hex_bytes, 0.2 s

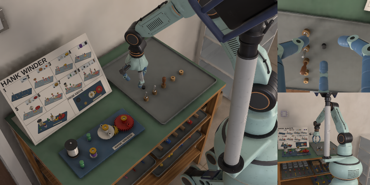R -7 1052 975, 0 100 -1, -36 1 93, 58, tips 0 -37 147, 32 18 147, -32 19 147. Base. Camera 1162, 0 76 65, 100 0 0

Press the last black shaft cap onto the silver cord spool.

68B8E39C07FA8047F1965800800800800800800800800800800800800
